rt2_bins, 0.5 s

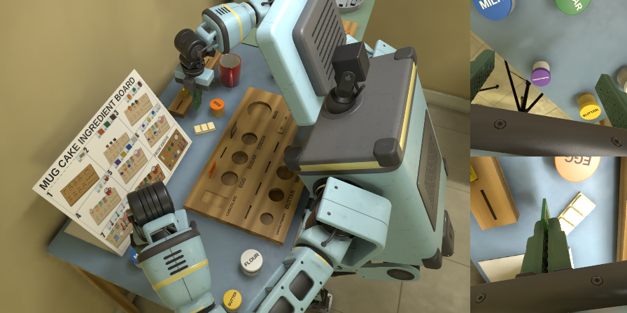R 572 -81 104, 1 0 -100, -100 0 -1, 2. L 409 406 143, 0 0 -100, -82 -57 1, 110. Base. Camera 143 640 941, 22 -54 -81, -93 -37 -1

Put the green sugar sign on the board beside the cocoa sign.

0 53 181 126 127 128 126 254 128 128 128 128 128 128 0 128 128 128
